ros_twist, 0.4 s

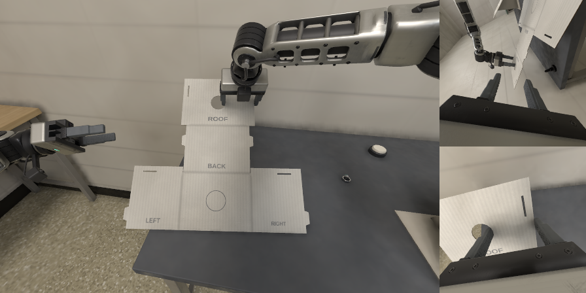R 586 -228 224, 56 -18 -81, -31 -95 0, 87. L 555 146 202, -4 -100 0, 59 -3 -81, 50. Base. Head -17 40. Camera 122 -25 465, 73 -22 -64, -29 -96 0

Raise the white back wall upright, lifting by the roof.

right_twist: {linear: {x: 0.038, y: 0.110, z: 0.001}, angular: {x: 0.01, y: 0.00, z: 0.19}}
right_gripper: {position: 0.077}
left_twist: {linear: {x: 0.000, y: 0.003, z: 0.000}, angular: {x: 0.00, y: 0.00, z: 0.00}}
left_gripper: {position: 0.050}
cmd_vel: {linear: {x: 0.000, y: 0.000}, angular: {z: -0.185}}
head: {pan: 0.00, tilt: 0.00}
